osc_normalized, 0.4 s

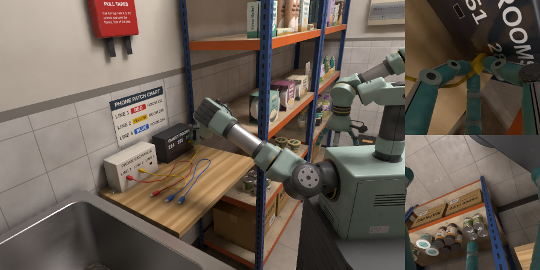R 313 -10 115, 0 0 -100, 0 100 0, 142, tips 0 -82 147, 71 41 147, -71 41 147. L 589 568 60, 40 57 -72, 41 59 70, 13, tips 0 23 146, 9 -6 147, -9 -4 146. Base. Camera -623 483 600, 92 3 -39, 1 -100 -6

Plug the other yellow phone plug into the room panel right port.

[0.003, 0.007, -0.001, 0.000, 0.000, 0.000, -1.00, 0.000, 0.000, 0.000, 0.000, 0.000, 0.000, 0.000, 0.000, 0.000, -0.018, -0.023, -0.003, 0.000, 0.000, 0.000, 1.00, 0.000, 0.000, 0.000, 0.000, 0.000, 0.000, 0.004, -0.051, 0.022, 0.000, 0.000, 0.000]
